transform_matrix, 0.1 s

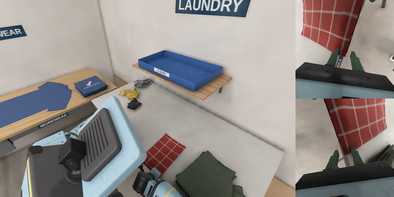R 444 -73 1, 57 15 -81, 82 1 58, 38. L 428 77 3, 57 -5 -82, -81 -14 -56, 37. Base. Camera 192 -381 860, 47 65 -59, 79 -61 -6
right matrix: -0.097 0.816 0.570 0.444 0.988 0.009 0.154 -0.073 0.120 0.578 -0.807 0.001; gripper: 0.038
left matrix: 0.085 -0.814 0.574 0.428 -0.989 -0.139 -0.051 0.077 0.121 -0.564 -0.817 0.003; gripper: 0.037
base: 0.000 0.000 0.000

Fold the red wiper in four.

right matrix: -0.096 0.819 0.566 0.445 0.988 0.012 0.151 -0.073 0.117 0.574 -0.810 0.003
left matrix: 0.085 -0.814 0.574 0.428 -0.989 -0.139 -0.051 0.077 0.121 -0.564 -0.817 0.005
